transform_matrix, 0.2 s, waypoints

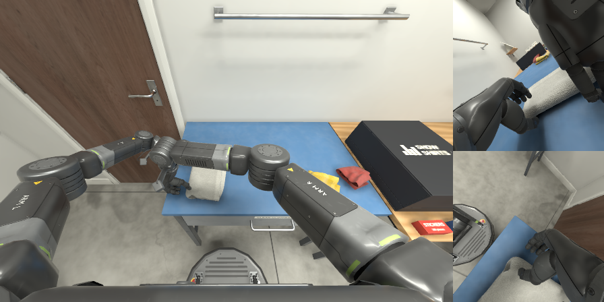R 365 180 203, 0 -50 -86, 0 86 -50, 45, tips 15 17 124, 21 77 125, 4 77 125, -13 77 122, -28 80 110. L 516 164 203, 0 -50 -86, 0 86 -50, 45, tips 15 -17 124, 21 -77 125, 4 -77 125, -12 -78 122, -27 -79 109. Base. Head 0 48. Camera 78 2 771, 66 0 -75, 0 -100 0
right matrix: -1.000 -0.005 0.003 0.365 -0.005 0.864 -0.503 0.180 0.000 -0.503 -0.864 0.203; gripper: 0.045; thumb: 0.015 0.017 0.124; index: 0.021 0.077 0.125; middle: 0.004 0.077 0.125; ring: -0.013 0.077 0.122; little: -0.028 0.080 0.110
left matrix: -1.000 -0.003 0.004 0.516 -0.005 0.864 -0.504 0.164 -0.002 -0.504 -0.864 0.203; gripper: 0.045; thumb: 0.015 -0.017 0.124; index: 0.021 -0.077 0.125; middle: 0.004 -0.077 0.125; ring: -0.012 -0.078 0.122; little: -0.027 -0.079 0.109
base: 0.000 0.000 0.000
head: -0.002 0.838

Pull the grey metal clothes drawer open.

right matrix: -1.000 0.002 -0.002 0.365 0.003 0.876 -0.482 0.195 0.001 -0.482 -0.876 0.211; gripper: 0.046; thumb: 0.015 0.016 0.124; middle: 0.004 0.078 0.125; ring: -0.013 0.078 0.122; little: -0.028 0.081 0.109
left matrix: -1.000 -0.004 0.003 0.515 -0.005 0.876 -0.482 0.180 -0.001 -0.482 -0.876 0.211; gripper: 0.047; thumb: 0.015 -0.016 0.124; index: 0.021 -0.078 0.125; middle: 0.004 -0.078 0.125; ring: -0.012 -0.079 0.122; little: -0.027 -0.080 0.109
